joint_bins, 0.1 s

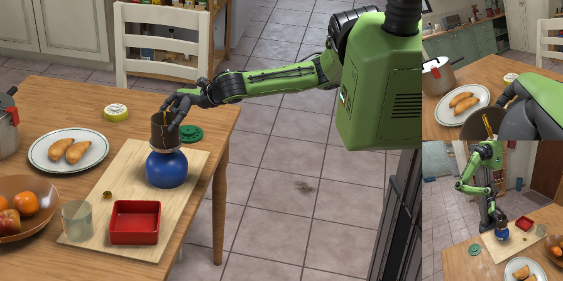R joints -14 48 116 -60 119, 490 -404 214, 67 21 -71, 30 -95 0, 50, tips 15 1 125, 15 90 126, 6 44 65, -10 42 58. Torso joints 788. Base. Camera 483 984 1086, -7 -82 -56, -100 8 1

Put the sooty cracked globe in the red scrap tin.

134 128 136 109 130 94 128 128 128 128 128 128 128 128 128 128 129 127 128 128 128 128
